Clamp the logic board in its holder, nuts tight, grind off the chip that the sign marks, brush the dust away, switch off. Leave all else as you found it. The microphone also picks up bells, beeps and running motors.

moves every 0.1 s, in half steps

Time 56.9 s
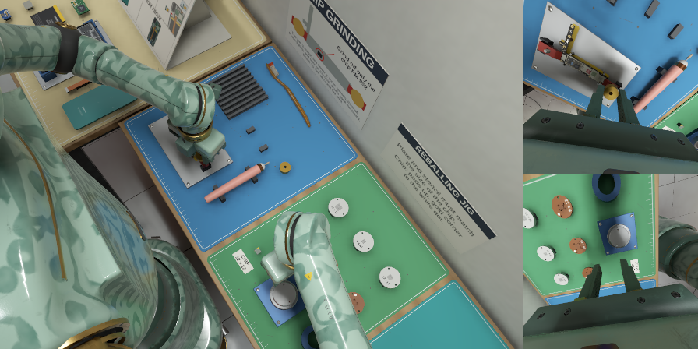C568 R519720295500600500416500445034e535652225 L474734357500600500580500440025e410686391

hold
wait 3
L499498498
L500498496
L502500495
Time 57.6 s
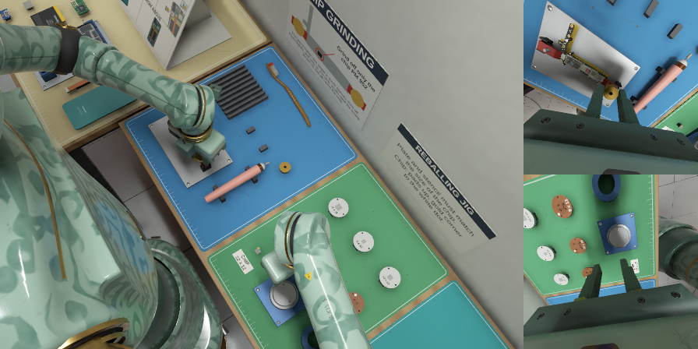C568 R519720295500600500416500445034e535652225 L474734357500600500580500440025e410686391

L500502496
L499504498
L500504500
L500504500
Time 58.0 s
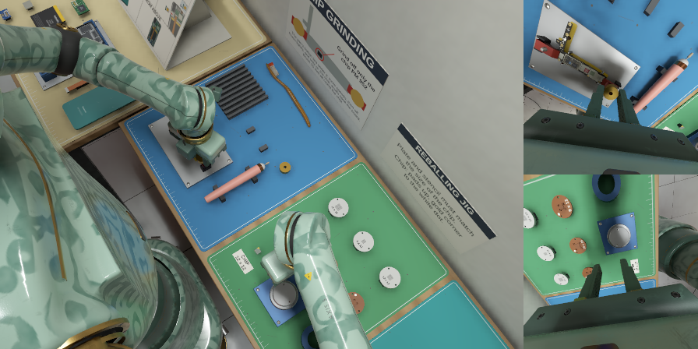C568 R519720295500600500416500445034e535652225 L474735357500600500580500440025e410687390

L500506500
L500508500
L500500500
hold
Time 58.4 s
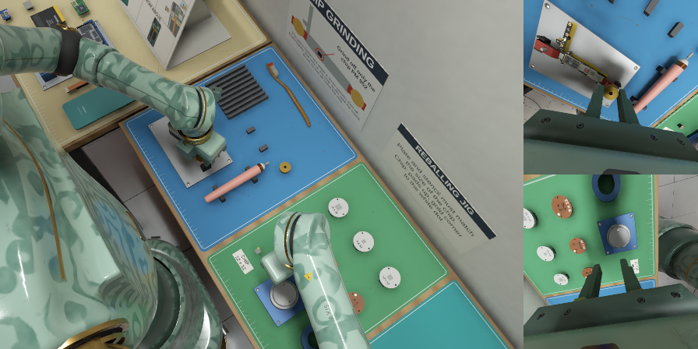C568 R519720295500600500416500445034e535652225 L474735357500600500580500440025e410687390

hold
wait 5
L499502498
L499504498
hold
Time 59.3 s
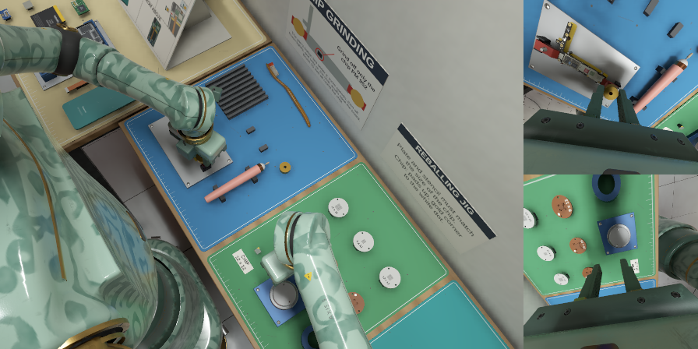C568 R519720295500600500416500445034e535652225 L474735357500600500580500440025e410687390

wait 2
L500506500
L499506498
L499504498
hold
L498504497498500501500
L496504497
L496504500
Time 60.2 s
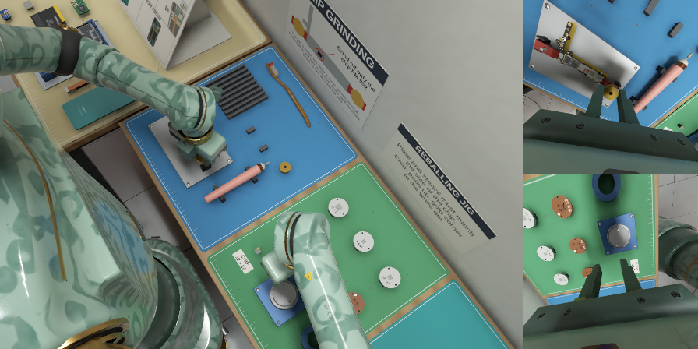C568 R519720295500600500416500445034e535652225 L474735356500600500580500440025e410687390

hold
L498506501
hold
L499504503
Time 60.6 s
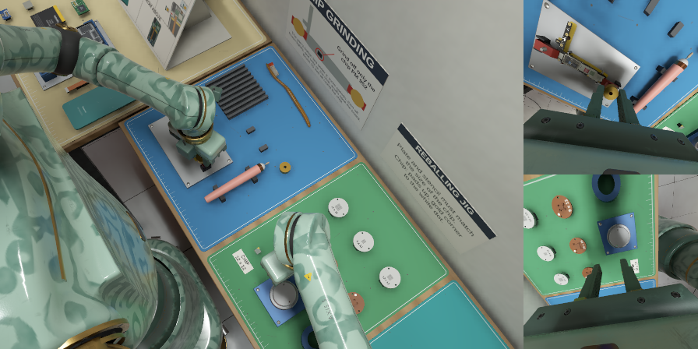C568 R519720295500600500416500445034e535652225 L474735357500600500580500440025e410687390

L502504503
hold
L502506499
L502504499
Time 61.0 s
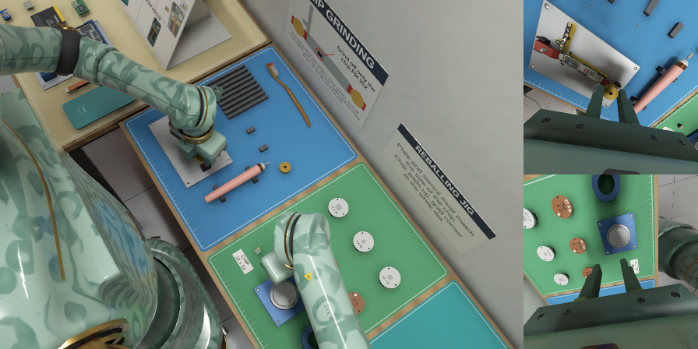C568 R519720295500600500416500445034e535652225 L474735357500600500580500440025e410687390

L503504496
hold
L499504494
L496504493
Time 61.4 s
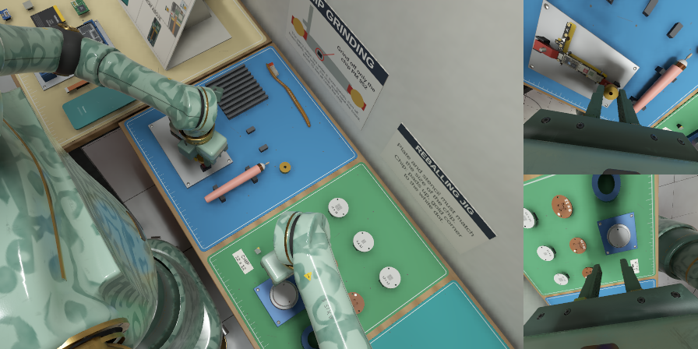C568 R519720295500600500416500445034e535652225 L475735356500600500580500440025e411687390

L494504494
L492504498
L493506499
L492506502
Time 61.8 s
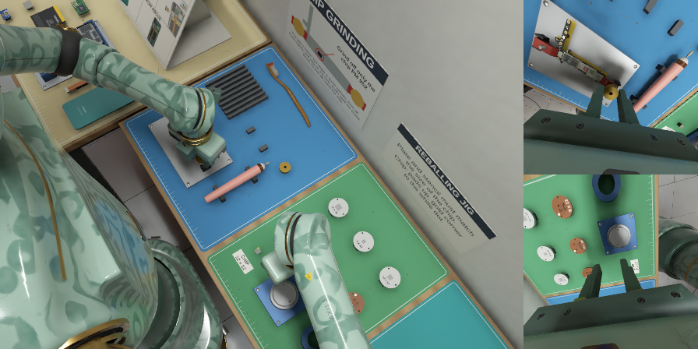C568 R519720295500600500416500445034e535652225 L474735356500600500580500440025e410687390

L493506504
L494504506
L497506506
L497506506
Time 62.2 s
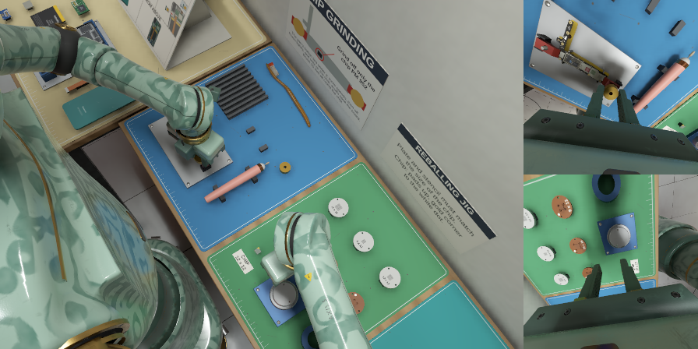C568 R519720295500600500416500445034e535652225 L473735356500600499580499440025e409687390

L499506507
L502504508
L503504510
L503506505
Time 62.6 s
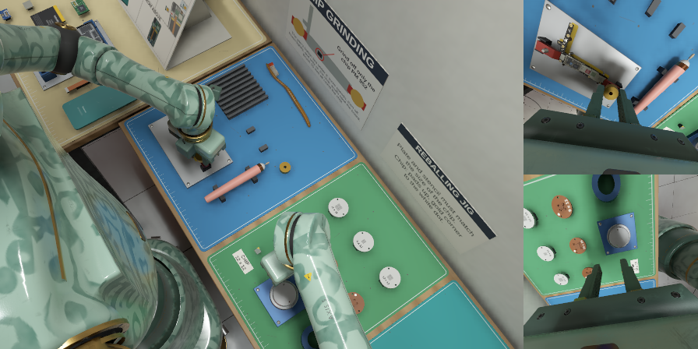C568 R519720295500600500416500445034e535652225 L474735357500600499580500440025e410686391

L499504503
L498504501
L498502501
L500504500
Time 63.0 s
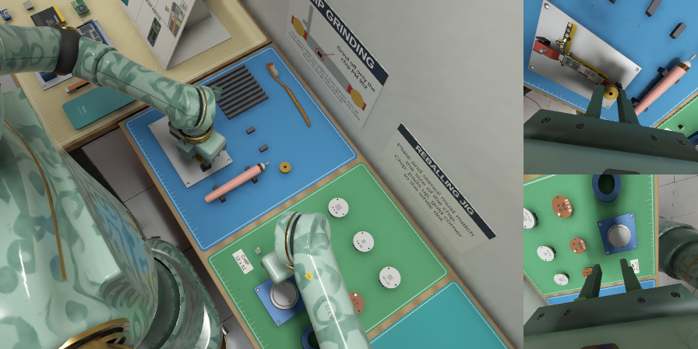C568 R519720295500600500416500445034e535652225 L474736357500600500580500440025e409687390

L498506501
L498508501
L498510501
L498512501
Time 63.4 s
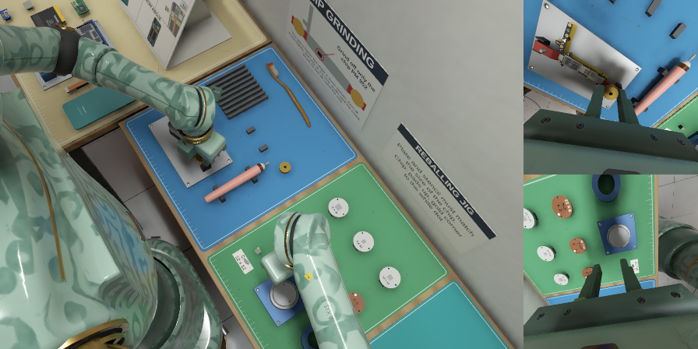C568 R519720295500600500416500445034e535652225 L474736357500600500580500440025e409687390

L498512501498500501500
L497510499
L497508499
hold
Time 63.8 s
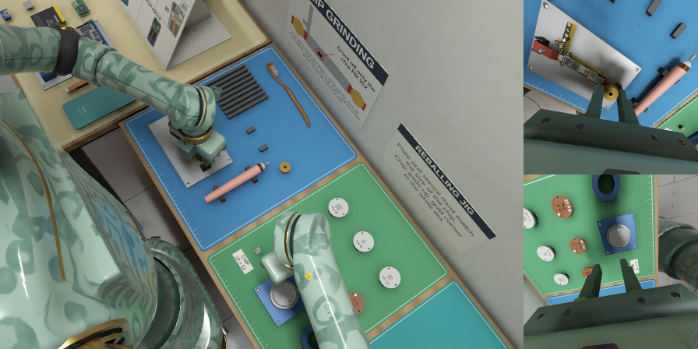C568 R519720295500600500416500445034e535652225 L474736357500600499580499440024e409687390

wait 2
L499506498
L496506497
L496504500
hold
L497504499
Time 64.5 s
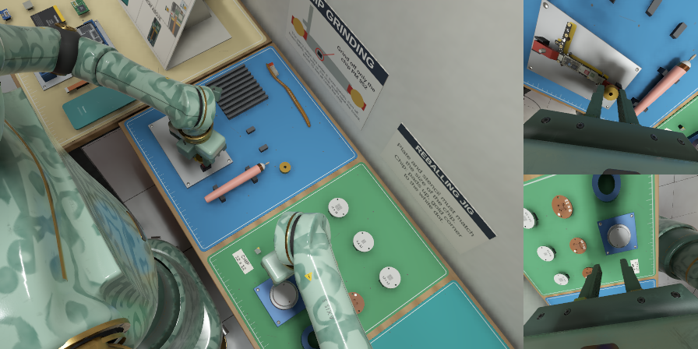C568 R519720295500600500416500445034e535652225 L474736357500600499580499440024e409687390

L498506501
hold
hold
L500504500
L502504499
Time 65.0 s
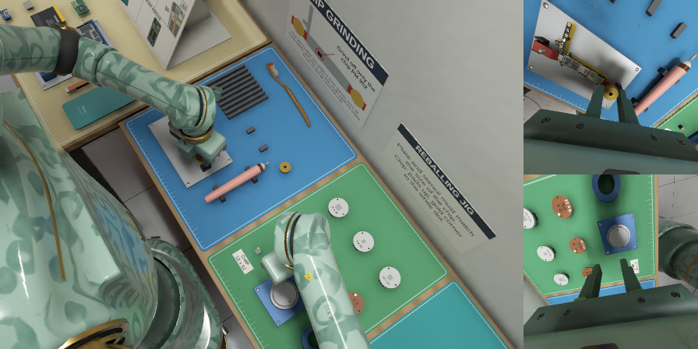C568 R519720295500600500416500445034e535652225 L474736357500600499580500440024e409687390

L501504497
hold
L498504497
L499504494
L497504495
hold
L494504494
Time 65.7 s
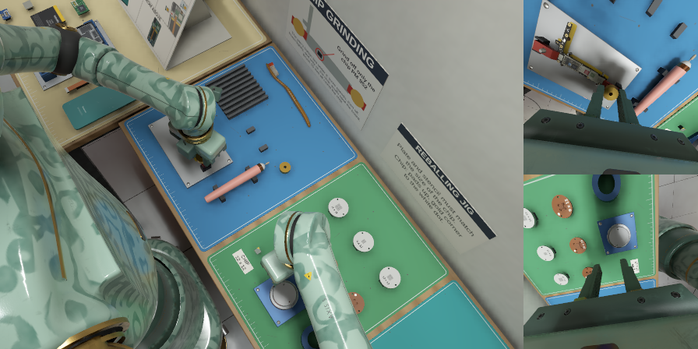C568 R519720295500600500416500445034e535652225 L474736357500600500580500441024e410687390

L493504495
L494504497
L492506498
hold
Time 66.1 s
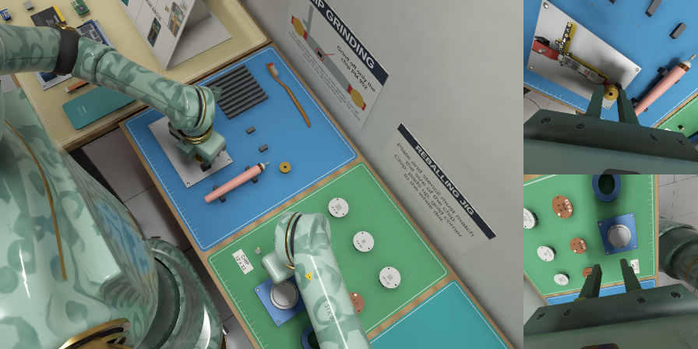C568 R519720295500600500416500445034e535652225 L474736357501600500580499441024e409687390

L491506500
L492506502
hold
L495506503
L494506506
L497506506
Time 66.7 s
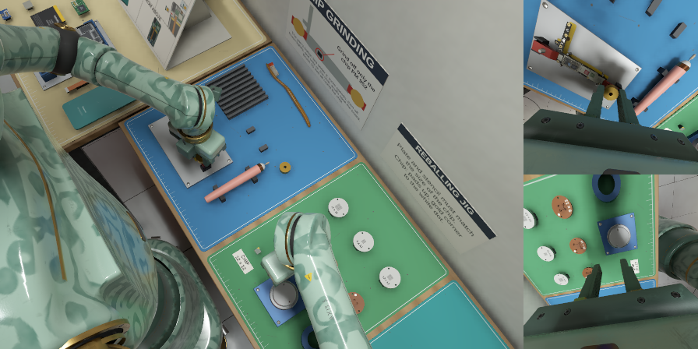C568 R519720295500600500416500445034e535652225 L474736357501600499580499440024e409687391

L498506505
hold
L501506506
L503506505
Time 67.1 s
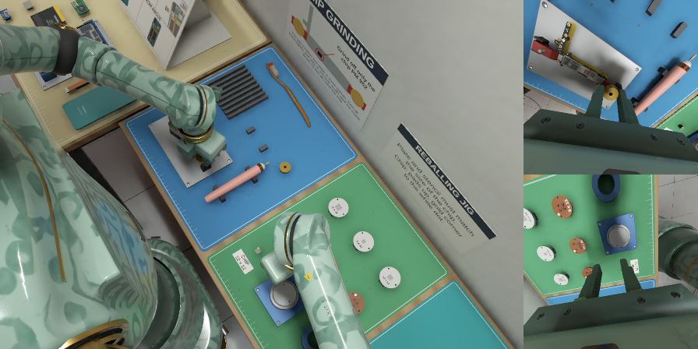C568 R518720295500600500416500445034e535652225 L474736357500600498580499440024e409687390

hold
L504504503
L505504502
L507504501
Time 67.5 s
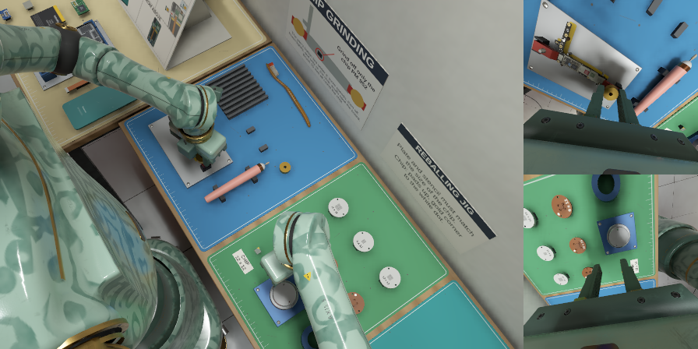C568 R518720295500600500416500445034e535652225 L474736357499600499580500440024e410686390

L506504499
L505504497
L503504496500500500500
L500504496
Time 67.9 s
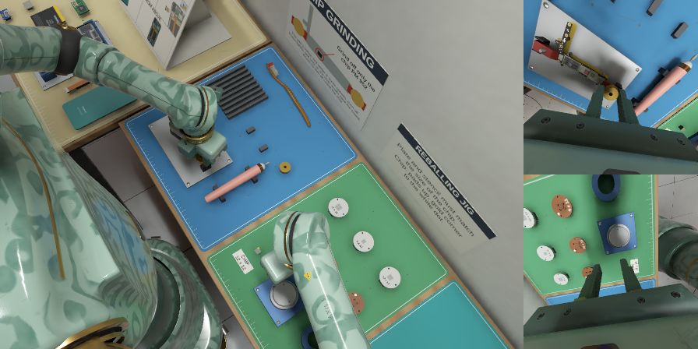C568 R518720295500600500416500445034e535652225 L474736357499600499580500441024e410686390

L500504496498500501500
L502500499500500500500
hold
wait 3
L502500499501500497500
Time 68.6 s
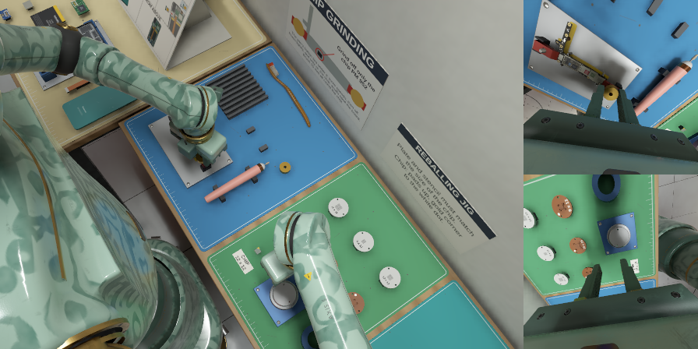C568 R519720295500600500416500445034e535652225 L474736357499600499580501441024e410686390

L502500499503500496500
hold
hold
L502500499500548500500
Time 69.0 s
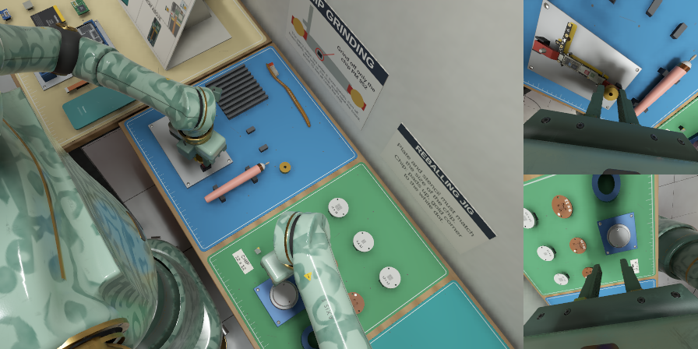C568 R519720295500600500416500445034e535652225 L474736357500600500580500441024e410687390

L502500499500594500500
L502500499500616500500
L502500499500618500500
L502500499498618501500e502494508
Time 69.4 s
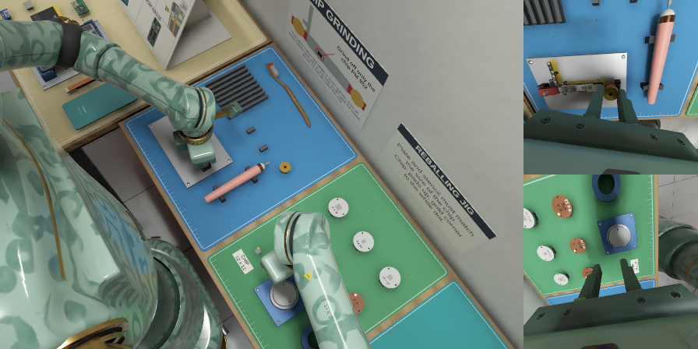C568 R519720295500600500416500445034e535652225 L474736357500600500519500402024e411684393

L502500499498618501500
L502500499500618500500
L502500499499618498500
L502500499497618499500
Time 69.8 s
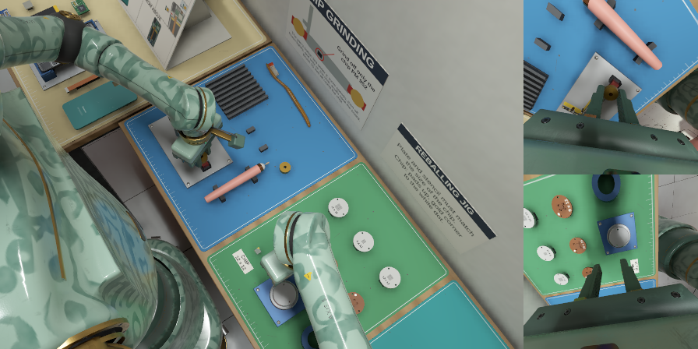C568 R519720295500600500416500445034e535652225 L474736357500600500440500420024e412682395

L501500497498618501500
L501500497500618500500e505494504
L501500497500618500500
L501500497498618501500
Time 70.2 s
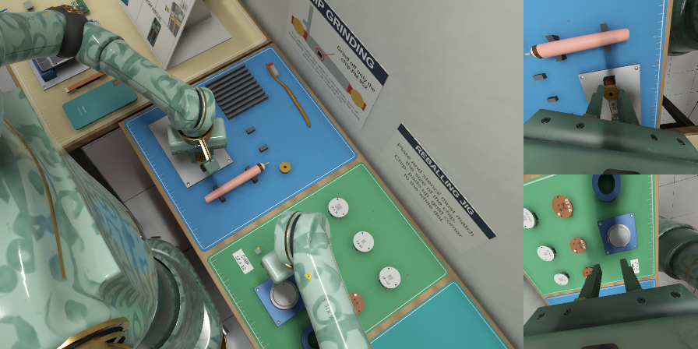C568 R519720295500600500416500445034e535652225 L474736357500600501400500492024e413681396

L501500497498618501500
L499500498498618501500
L499500498498618501500e503496505
L499500498500616500500
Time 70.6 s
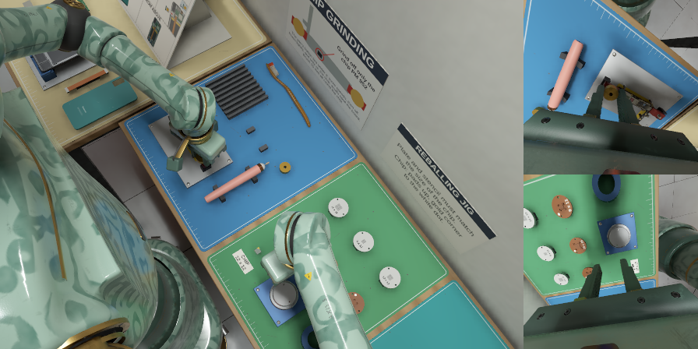C568 R519720295500600500416500445034e535652225 L474736357500600500428500570024e414679398

L499500498500616500500
L499500498498618501500
L499500498498618501500
L499500498500616500500
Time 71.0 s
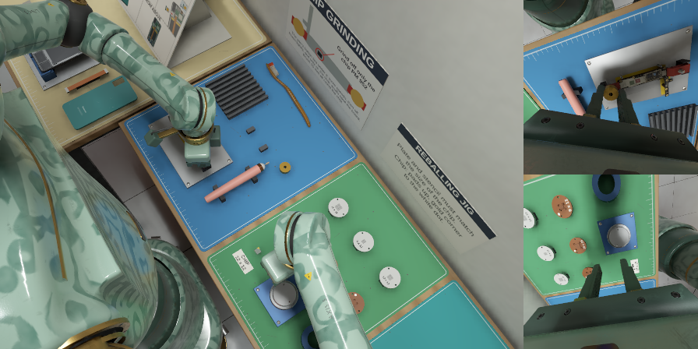C568 R519720295500600500416500445034e535652225 L474736357500600500505500600024e416677400

L499500498498616501500e502494503
L499500498498618501500
L500500500500610500500
L500500500500570500500
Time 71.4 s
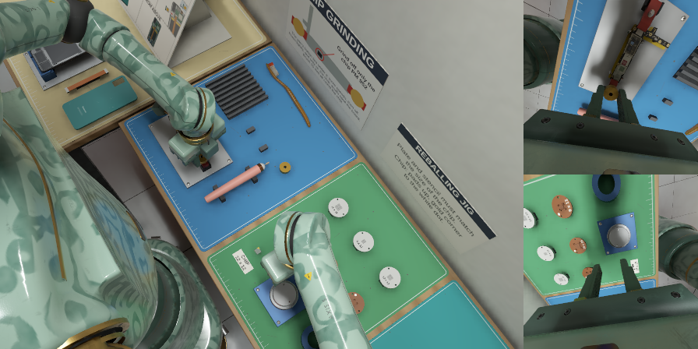C568 R519720295500600500416500445034e535652225 L474736357500600500577499564024e416675400

hold
L500500500500504500500
hold
L500500500500500500510
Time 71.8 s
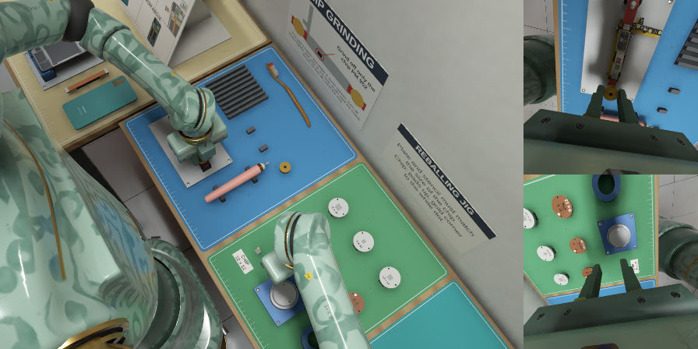C568 R519720295500600500416500445034e535652225 L474736357500600500584499555024e417675401

L500500500500500500509
hold
hold
L499498498500492500500
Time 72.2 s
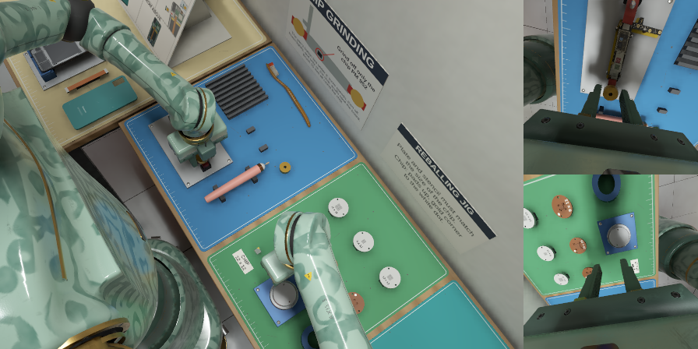C568 R519720295500600500416500445034e535652225 L474736357500600500584500555033e417675401

L499496498500452500500
L500496500500408500500
L498496501500386500500e492510493
L498498501500380500500
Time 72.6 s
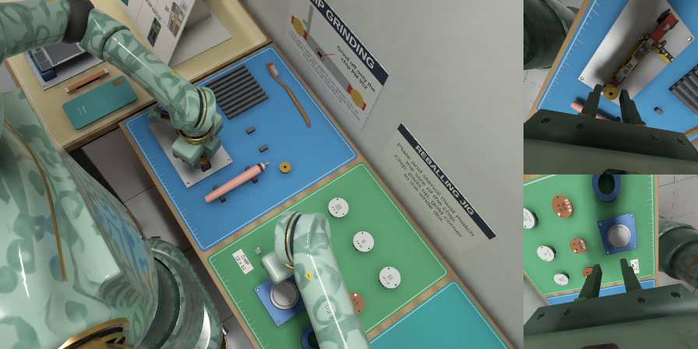C568 R519720295500600500416500445034e535652225 L474736357500600500543500590033e416676400

L499500498500380500500
L500500500502380499500
L500500500502380499500
L500500500500380500500e493512492
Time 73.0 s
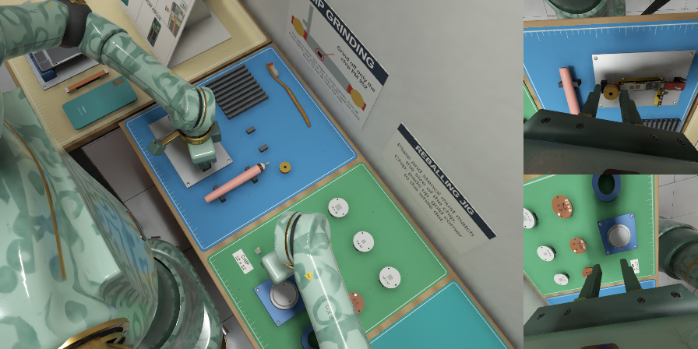C568 R519720295500600500416500445034e535652225 L474736357500600500459500591033e415677399

L500498500500380500500
L500498500500380500500
L499500498502380499500
L499500498501380502500e494512490
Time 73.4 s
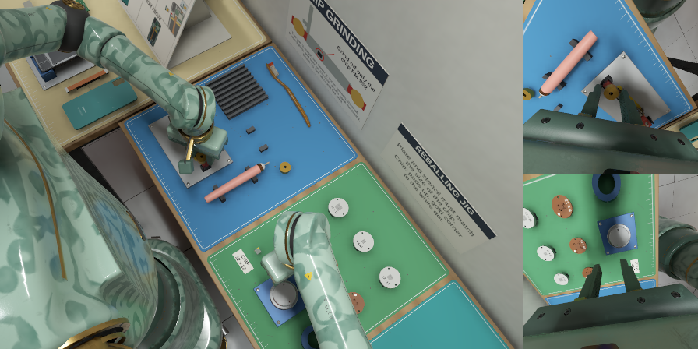C568 R519720295500600500416500445034e535652225 L474736357501600500404501528033e414679398

L499500498500380500500
L500500500500380500500
L500500500500380500500
L500498500501378502500
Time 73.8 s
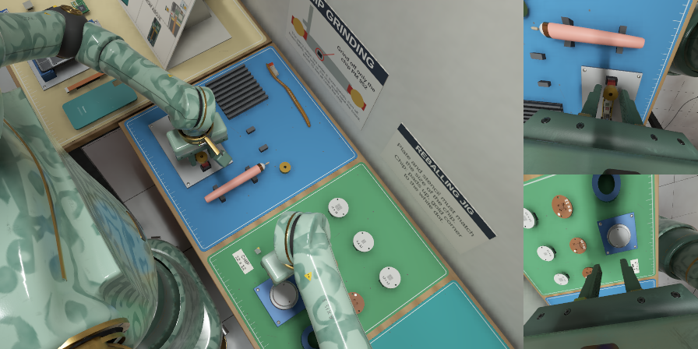C568 R519720295500600500416500445034e535652225 L474736357500600500417500445033e413681396

L500498500503378501500e494512490
L498500501502380499500
L497500499500380500500
L499500498500380500500
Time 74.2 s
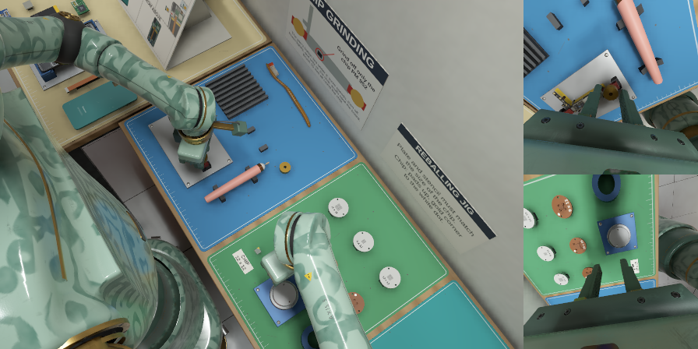C568 R519720295500600500416500445034e535652225 L474736357500600500489500401033e411683394

L502500499500380500500e495512487
L500498500502380499500
L497498499502380499500
L500500500500380500500
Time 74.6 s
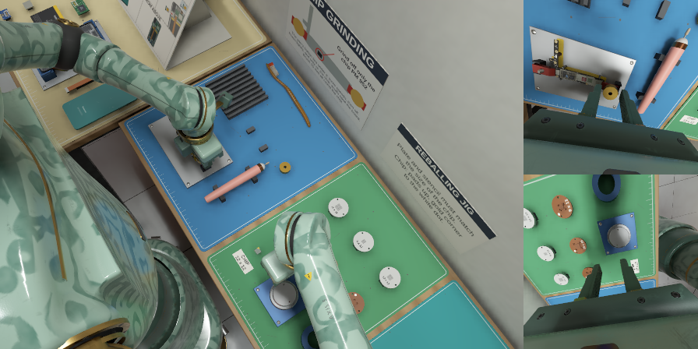C568 R519720295500600500416500445034e535652225 L474736357500600500569500427033e410685392

L500500500500380500500e494512485
L500500500500388500500
L499498498500428500500
L499498498500472500467
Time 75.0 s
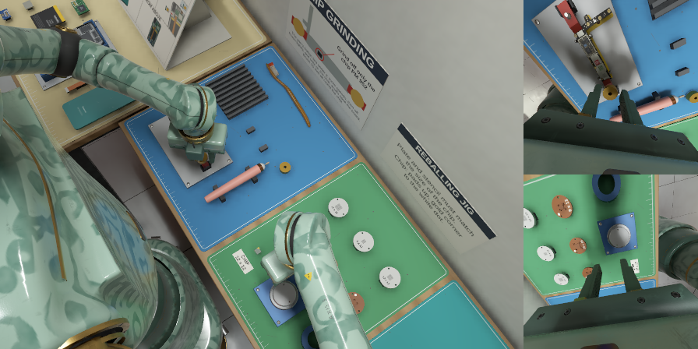C568 R519720295500600500416500445034e535652225 L474736357500600500600500492033e410687389

L499500498
hold
L500500500
L500500500500508500500
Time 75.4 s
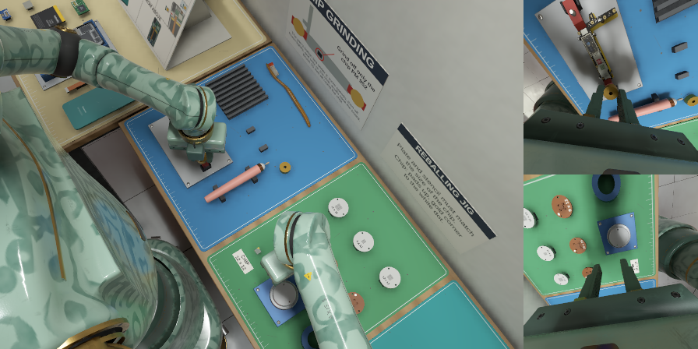C568 R519720295500600500416500445034e535652225 L474736357500600500600500494025e410687389

L500500500500548500500
L500500500500594500500
L500500500500616500500
L500500500500620500500
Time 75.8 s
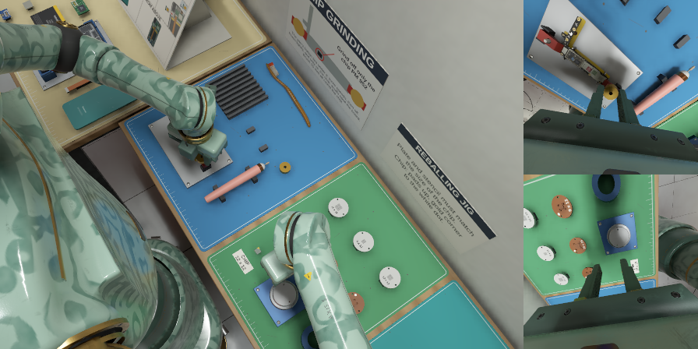C568 R519720295500600500416500445034e535652225 L474736357500600500582500443025e410685391

L500500500500622500500e502494508
L502500499498622501500
L502500499498620501500
L502500499497620499500
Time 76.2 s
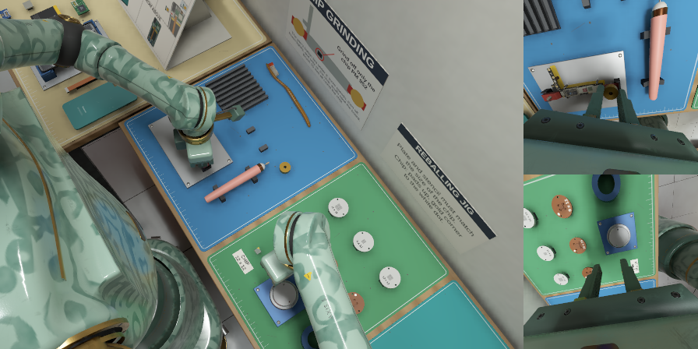C568 R519720295500600500416500445034e535652225 L474736357500600500509500400025e412684393

L502500499499622498500
L502500499500622500500e504494507
L502500499500622500500
L501500497500622500500
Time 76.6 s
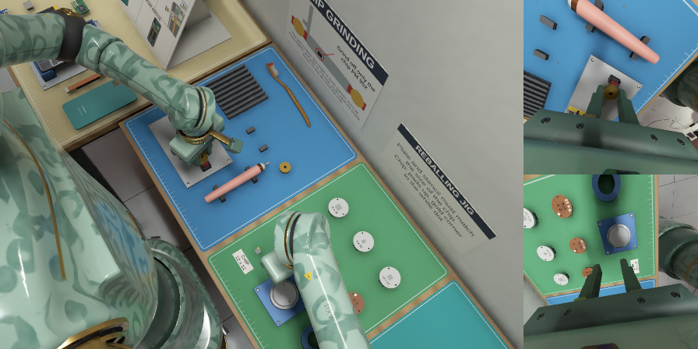C568 R519720295500600500416500445034e535652225 L474736357500600501429500430025e412682395

L501500497498622501500
L501500497498622501500
L501500497498620501500e502494503
L501500497498620501500
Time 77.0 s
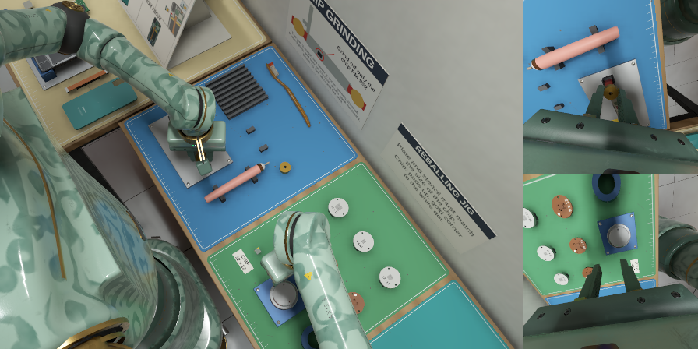C568 R519720295500600500416500445034e535652225 L474736357500600500400500509025e414680397

L501500497498622501500
L499500498500622500500
L499500498500622500500
L499500498498622501500e503496505
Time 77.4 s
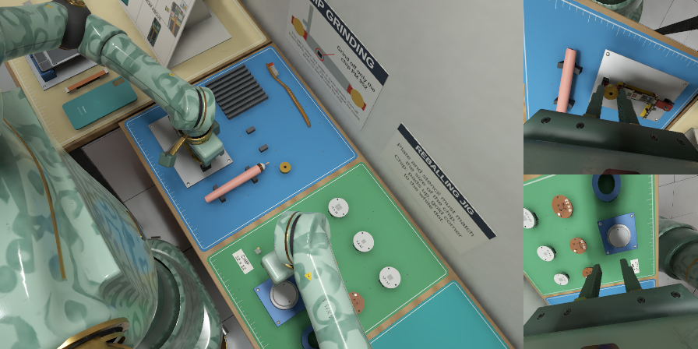C568 R519720295500600500416500445034e535652225 L474736357500600501443500582025e415677399

L499500498498622501500
L499500498500622500500
L499500498500620500500
L499500498498620501500
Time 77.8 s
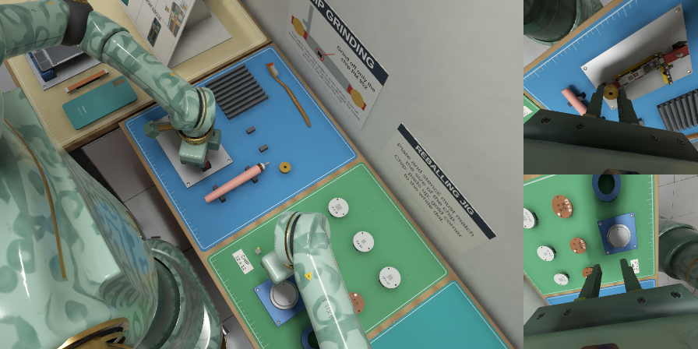C568 R519720295500600500416500445034e535652225 L474736357500600501527499596025e416676400

L499500498498622501500
L500500500498614501500e502496503
L500500500498572501500
L500500500500528500500
